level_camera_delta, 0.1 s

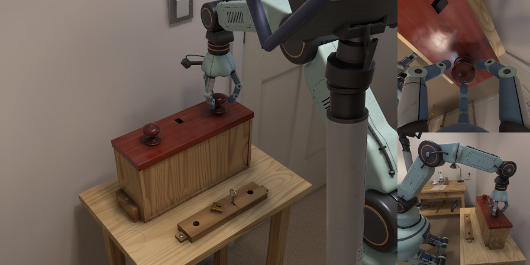R 47 695 1157, 0 100 0, 48 0 87, 56, tips 0 -36 147, 31 18 147, -31 18 147. Base. Camera 1673, -1 58 82, 100 1 0

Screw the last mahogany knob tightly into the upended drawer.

R500499501500445500499t500500500i500500500m500500500
